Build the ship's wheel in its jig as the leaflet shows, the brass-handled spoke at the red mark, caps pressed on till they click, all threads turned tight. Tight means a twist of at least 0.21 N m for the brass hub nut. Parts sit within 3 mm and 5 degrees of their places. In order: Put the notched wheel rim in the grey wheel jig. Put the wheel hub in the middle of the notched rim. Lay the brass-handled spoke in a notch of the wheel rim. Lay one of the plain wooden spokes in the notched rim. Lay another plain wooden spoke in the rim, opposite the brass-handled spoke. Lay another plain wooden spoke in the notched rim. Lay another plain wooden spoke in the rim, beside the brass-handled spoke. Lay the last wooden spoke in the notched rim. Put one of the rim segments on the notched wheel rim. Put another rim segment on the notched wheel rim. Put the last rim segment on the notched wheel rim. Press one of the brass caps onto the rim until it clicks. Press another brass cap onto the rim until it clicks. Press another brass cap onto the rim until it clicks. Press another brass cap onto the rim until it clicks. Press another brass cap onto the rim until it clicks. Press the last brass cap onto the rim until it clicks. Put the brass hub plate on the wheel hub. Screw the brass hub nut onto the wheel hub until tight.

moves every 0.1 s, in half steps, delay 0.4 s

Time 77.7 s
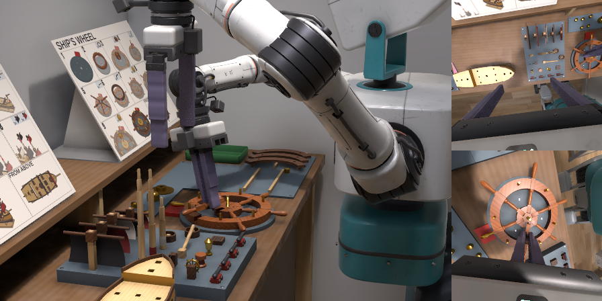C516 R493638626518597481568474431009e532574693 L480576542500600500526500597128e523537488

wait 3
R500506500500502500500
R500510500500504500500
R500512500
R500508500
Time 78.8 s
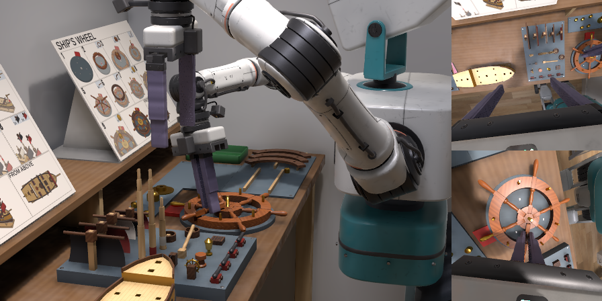C516 R493640627518597481567474430009e532575694 L480576542500600500526500597128e523537488

R499504502511500513500
R500506500515500515500
R500510500516500516500
R500510500516500516500
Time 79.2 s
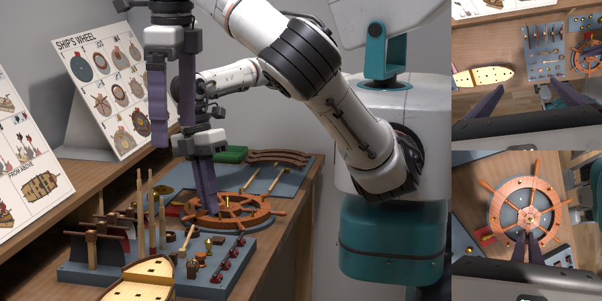C516 R493641627515598484568479429009e532575694 L480576542500600500526500597128e523537488

R500506500512500511500
R500504500508500507500
R500504500
hold
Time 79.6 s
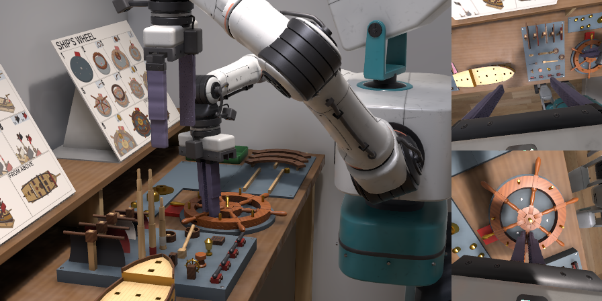C516 R493643627504600495569493428009e532572693 L480576542500600500526500597128e523537488

hold
R500502500500500500510
hold
hold
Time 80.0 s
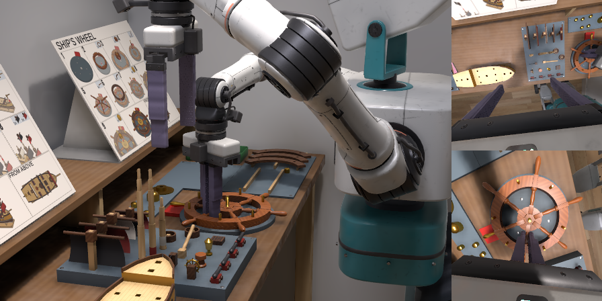C516 R493643627499600500569501428009e532570691 L480576542500600500526500597128e523537488

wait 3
R501490498
R500470500
R502452505
R506444515
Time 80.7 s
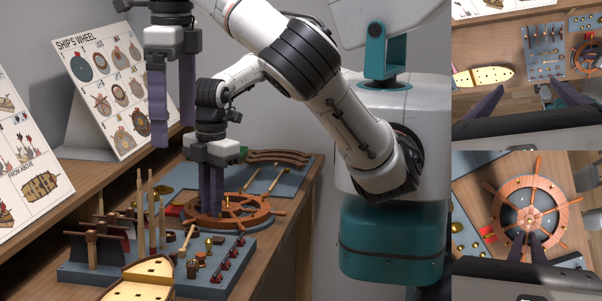C516 R493644627500600500569500428019e532570691 L480576542500600500526500597128e523537488

R517450539500508500511e533472532
R532466575500516500500e555480558
R541482600501526498500
R547494610499534497500
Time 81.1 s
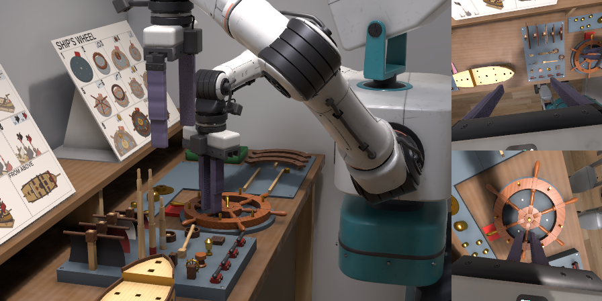C516 R493636628499600500569500428019e533566692 L480576542500600500526500597128e523537488

R548498613501538498500
R548500616501538498500
R548502616501538498500
R548502616501540498500e601522549
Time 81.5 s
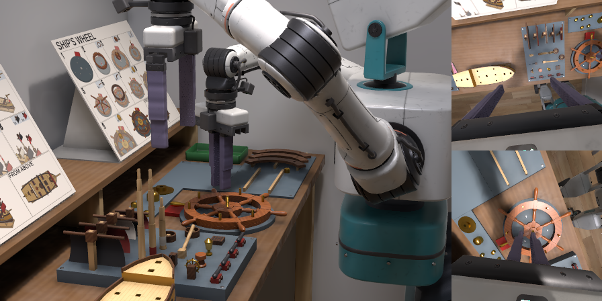C516 R500630645499600500557500418027e548565707 L480576542500600500526500597128e523537488

R547500615501540498500e600522539
R547500615501538498500e596528530
R547500615503538499500
R547500615503538499500
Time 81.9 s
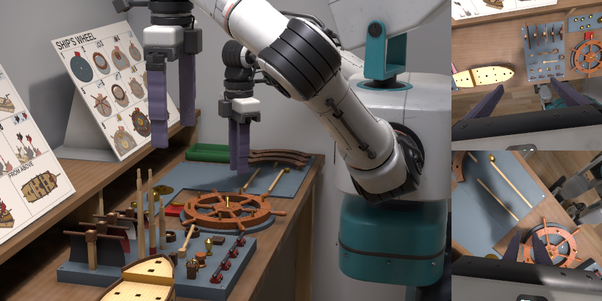C516 R509630667500600499535500406030e565569718 L480576542500600500526500597128e523537488

R547500615503538499500
R547500615501538498500
R545502609501532498500
R538508596503522499500
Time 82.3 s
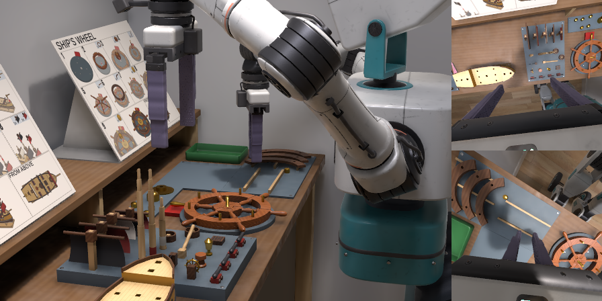C516 R521630695499600499502499400030e591577725 L480576542500600500526500597128e523537488

R529516573503514499500
R517520548
R509520525
R502514508
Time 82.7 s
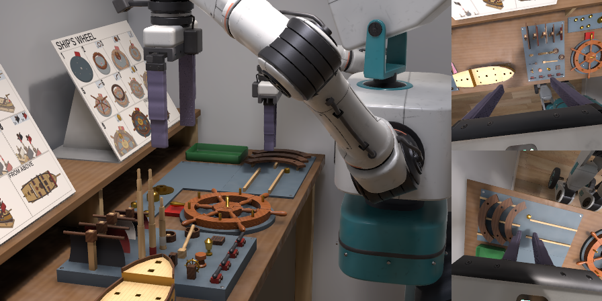C516 R531630718500600499477499403030e605583725 L480576542500600500526500597128e523537488

R499508502
R499504502
R500502500
hold
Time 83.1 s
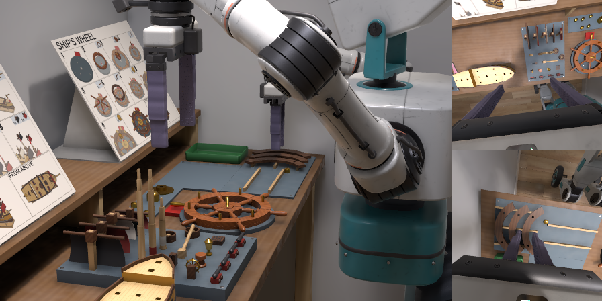C516 R535634727500600499473499404030e608585725 L480576542500600500526500597128e523537488

hold
hold
R500508500
R502516501
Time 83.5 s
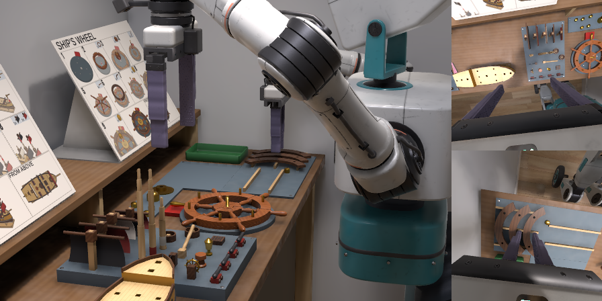C516 R535635727500600500473500404030e608585725 L480576542500600500526500597128e523537488

R502522501
R502522501
R500520500
R500518500
R500512500
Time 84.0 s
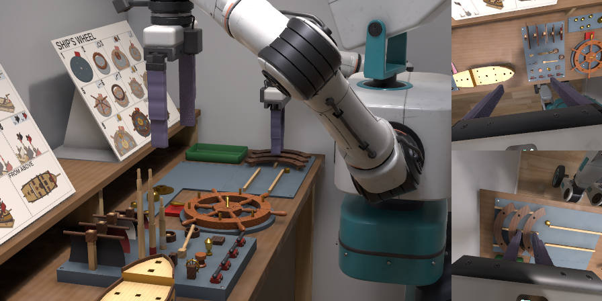C516 R535637727500600500473500404030e609586725 L480576542500600500526500597128e523537488

R500506500
hold
hold
R500500500500500500470
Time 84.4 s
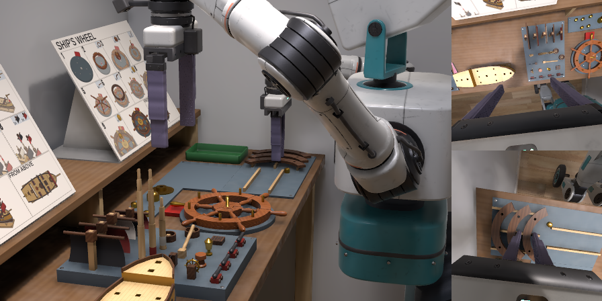C516 R535642728500600500473500404030e609586725 L480576542500600500526500597128e523537488

hold
hold
hold
hold
hold
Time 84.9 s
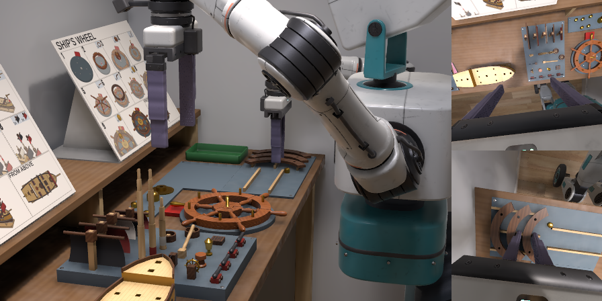C516 R535642727500600500473500404030e609586725 L480576542500600500526500597128e523537488

R500482500
R499462497
R490446481500498500500
R480442462500494500500
R465456435500486500500
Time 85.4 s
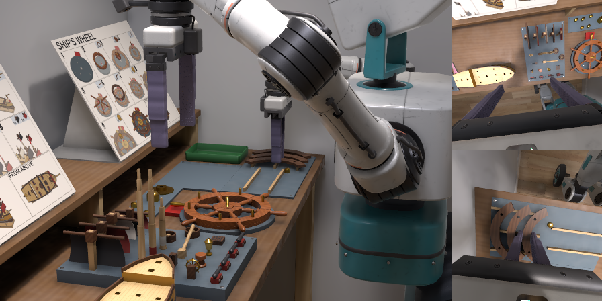C516 R535642728500600500473500404023e609586725 L480576542500600500526500597128e523537488

R451476411500480500500e442466502
R444492399500478500500
R443496396498476499500
R444500394498474499500
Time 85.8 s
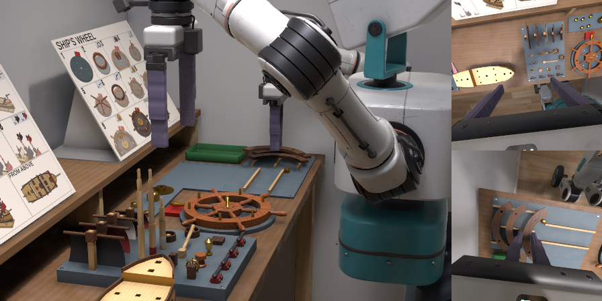C516 R533632723500600500475500403023e606584725 L480576542500600500526500597128e523537488

R442502393497476501500
R442500393497476501500e414464478
R443500396499476502500
R443500396499476502500
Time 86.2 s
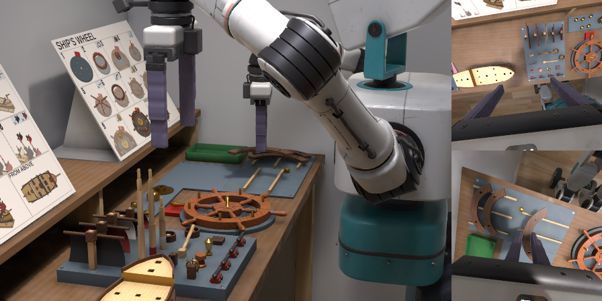C516 R520628700501600501493501400023e586575725 L480576542500600500526500597128e523537488

R444504399497476501500
R448506408497480501500
R456512421499488502500
R470518447499494502500
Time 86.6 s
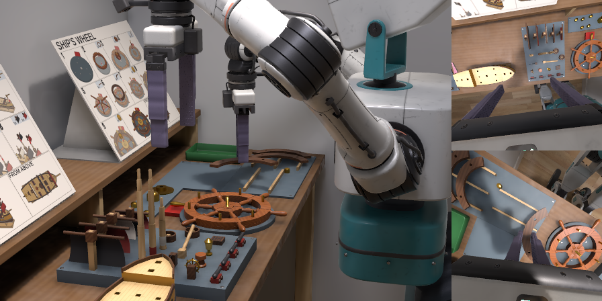C516 R508628677501600501512501401023e565568718 L480576542500600500526500597128e523537488

R482520470e479496484
R492518489e492498493
R497512496
R500508500
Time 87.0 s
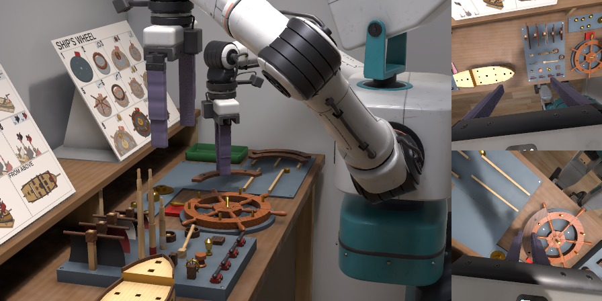C516 R497630658501600501524501403023e550566709 L480576542500600500526500597128e523537488

hold
hold
hold
hold
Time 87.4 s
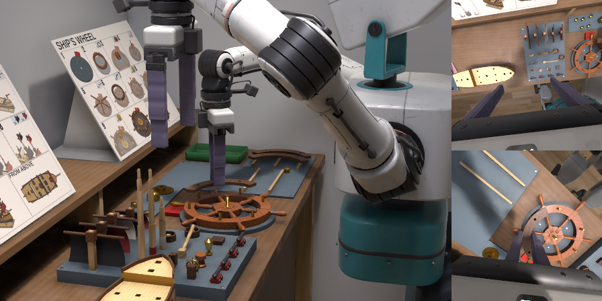C516 R496634655500600500525500403023e549566708 L480576542500600500526500597128e523537488

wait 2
R501504498
R502508496
R503510499
R500510500
R500512500
R500514500
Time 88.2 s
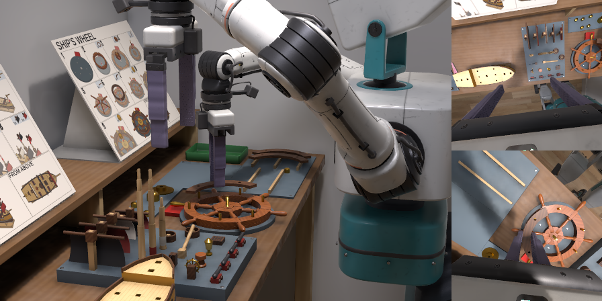C516 R496635655500600500525500403023e549567708 L480576542500600500526500597128e523537488

R500514500
R500514500
R500510500
R500506500
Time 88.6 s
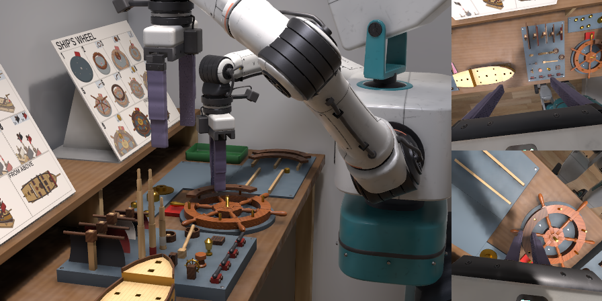C516 R496637655500600500525500403023e549568708 L480576542500600500526500597128e523537488

hold
hold
R500502500500500500510
R500502500500500500507
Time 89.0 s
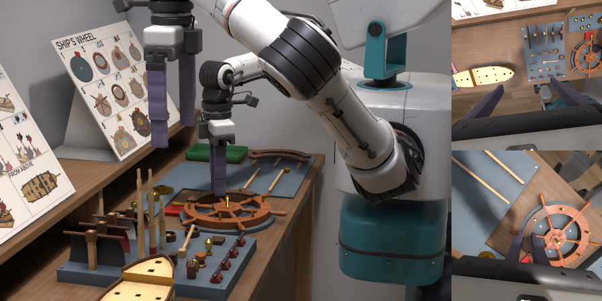C516 R496639655500600500525500403023e548569709 L480576542500600500526500597128e523537488

hold
R500502500
R500492500
R500474500
R505460512
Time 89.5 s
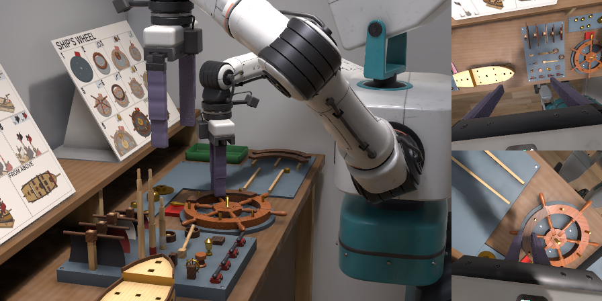C516 R496640655500600500525500403033e548569709 L480576542500600500526500597128e523537488

R516458529500502500500
R528464557500508500500
R542478582500514500500
R549490598500518500500
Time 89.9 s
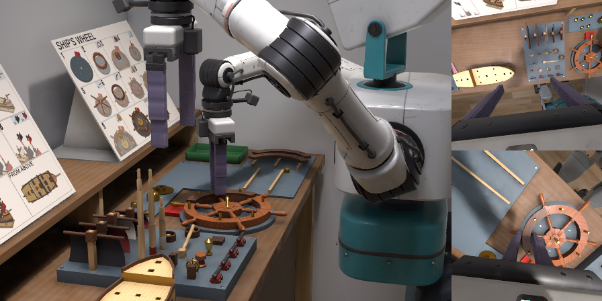C516 R496636655500600500525500403030e550567709 L480576542500600500526500597128e523537488

R551498603500520500500
R552500604501522498500e588522535
R552500604501522498500e586522527
R552500601501522498500e582524520
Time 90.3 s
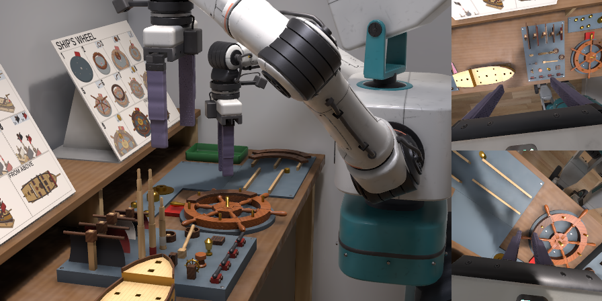C516 R503630669499600500517500401030e565569718 L480576542500600500526500597128e523537488

R551500603501522498500
R552500604501520498500
R552500604503520499500
R551500603503522499500
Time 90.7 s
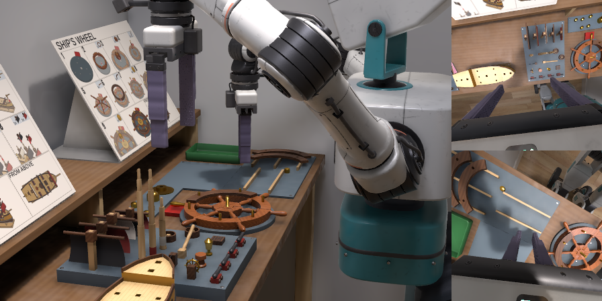C516 R515629692499600499501499400030e585574725 L480576542500600500526500597128e523537488

R551502603501522498500
R547504597501518498500
R542510582503512499500
R530516562503506499500
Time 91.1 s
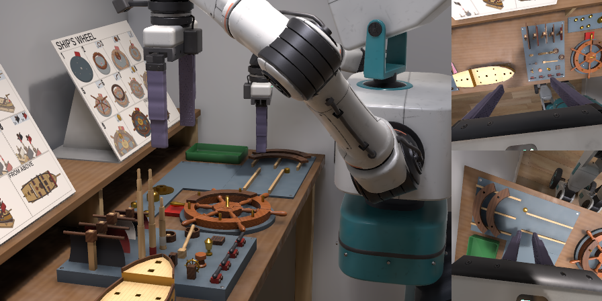C516 R526630715500600500485500401030e600581726 L480576542500600500526500597128e523537488

R517520539
R508518518
R503514506
R499508502
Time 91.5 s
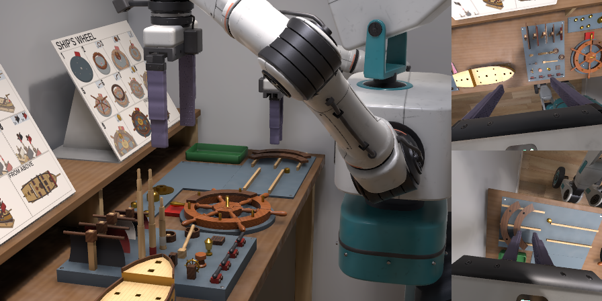C516 R536631734500600499473499404030e608585725 L480576542500600500526500597128e523537488

R498504499
R498502499
hold
hold
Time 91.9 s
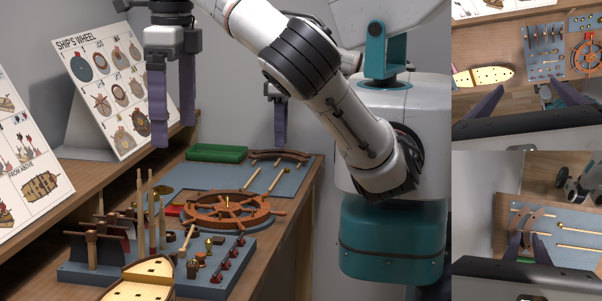C516 R538635738500600500473500404030e609586725 L480576542500600500526500597128e523537488

R502508501499502502500
R503516499
R503520499
R500522500
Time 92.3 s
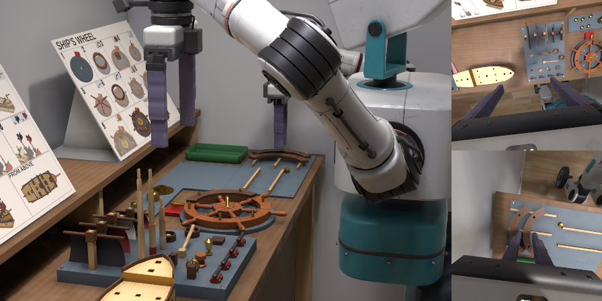C516 R538635738500600500473500404030e609586725 L480576542500600500526500597128e523537488

R500522500
R500518500
R500510500
R500506500
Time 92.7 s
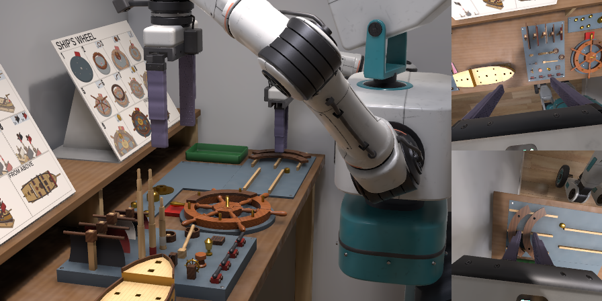C516 R538639738500600500472500404030e611587724 L480576542500600500526500597128e523537488

hold
hold
R500500500500500500470
hold
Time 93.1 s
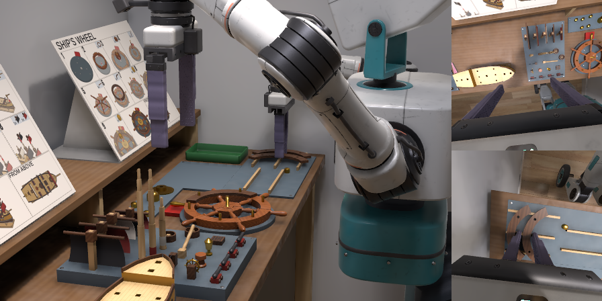C516 R538642738500600500472500404030e611587724 L480576542500600500526500597128e523537488

hold
hold
hold
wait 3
R500480500
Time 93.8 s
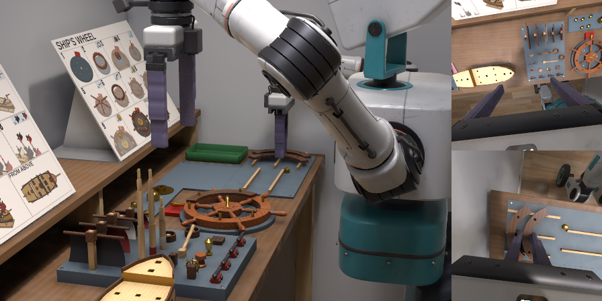C516 R538642738500600500472500404023e611587724 L480576542500600500526500597128e523537488

R497458496500498500500
R489444478500492500500
R479442454500484500500
R467458423501462498500
R456478398501442498500
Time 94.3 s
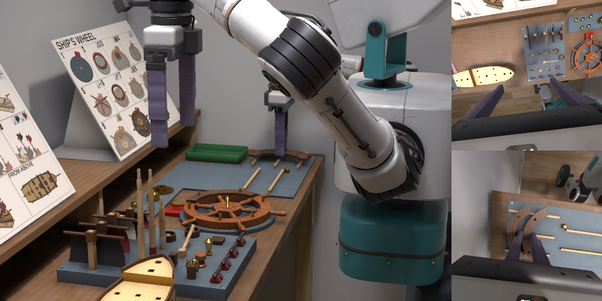C516 R538638737499600500473500404023e611586724 L480576542500600500526500597128e523537488

R450494388498428499500e449468502
R451500386497420501500
R450498388497416501500
R451502386498416499500
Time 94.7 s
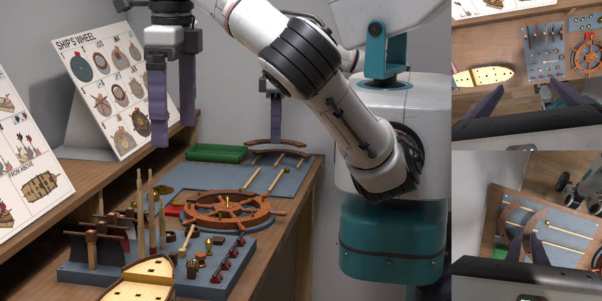C516 R531629722500600501500501400023e603583726 L480576542500600500526500597128e523537488

R449502385498418499500
R449500385497418501500
R449500385497416501500
R449500385497416501500e404470463
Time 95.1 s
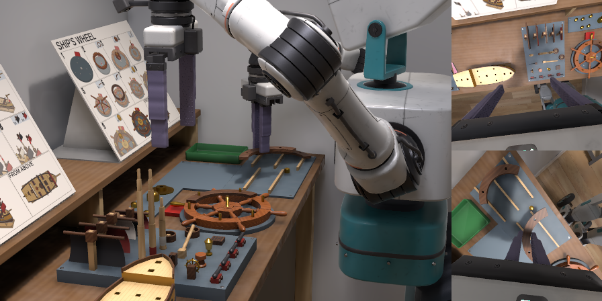C516 R522628700500600501552500414023e593577725 L480576542500600500526500597128e523537488

R449500385497416501500e404472454
R449500385499418502500e404482447
R448500387499418502500e404490438
R448500387497418501500e409492429
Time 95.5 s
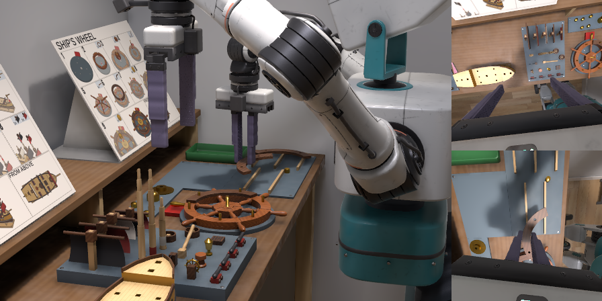C516 R509628672501600501595499469023e567569719 L480576542500600500526500597128e523537488

R448500387497420501500e416496424
R450502388499426502500e422500418
R455506400499446502500e434504421
R460512414499466502500e450506429
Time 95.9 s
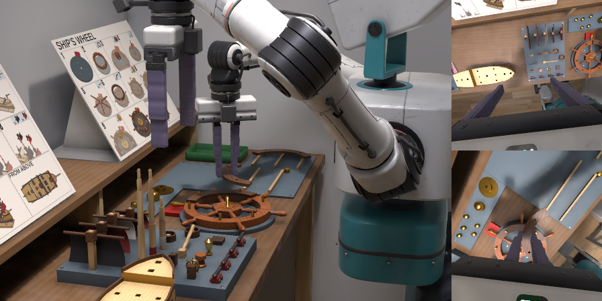C516 R498628647501600501595499531023e545566705 L480576542500600500526500597128e523537488

R471518441499484502500
R484522466499496502500
R493518487
R496512498499500502500
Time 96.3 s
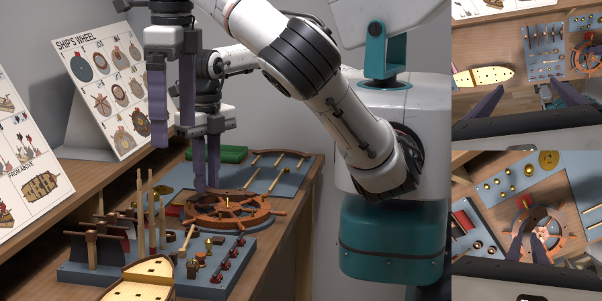C516 R488630625501600501573499568023e530566687 L480576542500600500526500597128e523537488

R497508501
hold
hold
hold
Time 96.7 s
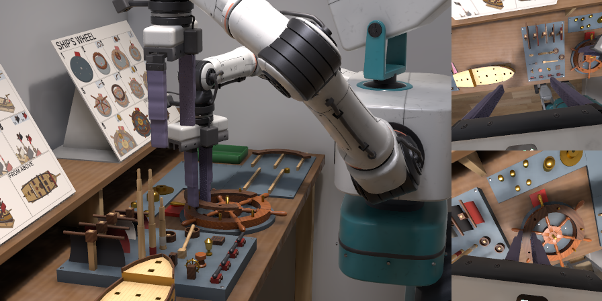C516 R486634621500600500572500570023e528568683 L480576542500600500526500597128e523537488

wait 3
R502504501
R502508501
R502510501
R502510501
R500512500
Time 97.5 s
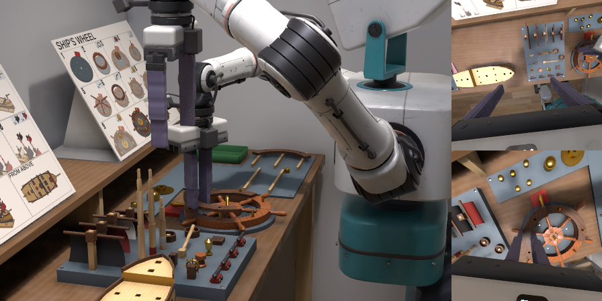C516 R486634621500600500572500570023e528568683 L480576542500600500526500597128e523537488

R500514500
R500514500
R500512500
R500510500
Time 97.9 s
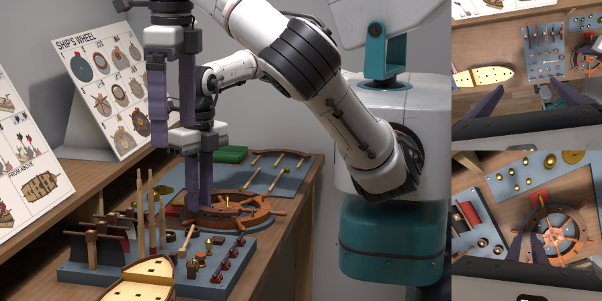C516 R486637621500600500572500570023e527569684 L480576542500600500526500597128e523537488

R500506500
hold
hold
R500502500500500500510
